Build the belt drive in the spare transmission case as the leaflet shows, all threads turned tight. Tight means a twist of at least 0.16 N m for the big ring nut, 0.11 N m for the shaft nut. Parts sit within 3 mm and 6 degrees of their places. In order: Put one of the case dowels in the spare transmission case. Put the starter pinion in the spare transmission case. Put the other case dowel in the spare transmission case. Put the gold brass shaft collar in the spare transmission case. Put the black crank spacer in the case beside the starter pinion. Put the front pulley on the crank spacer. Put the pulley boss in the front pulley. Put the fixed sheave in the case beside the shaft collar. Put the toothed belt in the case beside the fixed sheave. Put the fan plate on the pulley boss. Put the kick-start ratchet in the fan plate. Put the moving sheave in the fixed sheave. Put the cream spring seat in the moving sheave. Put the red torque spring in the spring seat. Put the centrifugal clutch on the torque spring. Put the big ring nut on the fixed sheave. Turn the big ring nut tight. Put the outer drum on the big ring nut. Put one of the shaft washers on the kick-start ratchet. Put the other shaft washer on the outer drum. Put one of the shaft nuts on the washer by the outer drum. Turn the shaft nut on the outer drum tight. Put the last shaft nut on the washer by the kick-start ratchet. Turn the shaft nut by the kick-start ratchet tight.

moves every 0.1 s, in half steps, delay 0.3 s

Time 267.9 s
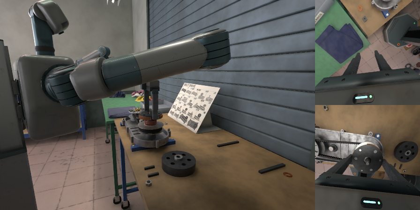C513 R489560442500600500536500407115e537490369 L401538554500600500483500401056e324505561

R501512497
R501514497
R501512497
hold
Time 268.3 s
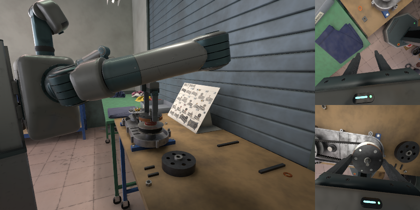C513 R489562442500600500536500407115e537491370 L401538554500600500483500401056e324505561

hold
hold
R501498497
hold
